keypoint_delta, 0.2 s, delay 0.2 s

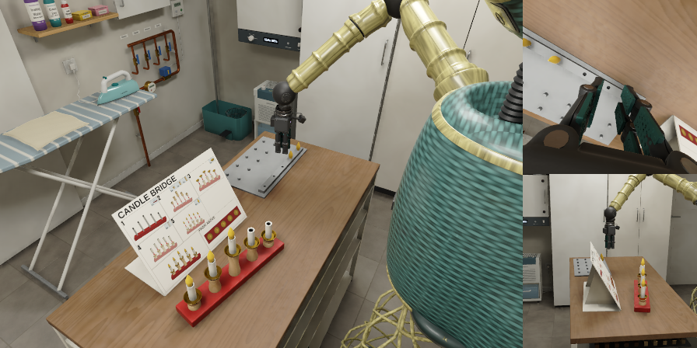R 79 773 1219, 0 100 0, -28 0 -96, 30. Base. Camera 947, -1 60 80, 100 1 0

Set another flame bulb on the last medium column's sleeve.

R524523574486500504516501500 B500500500
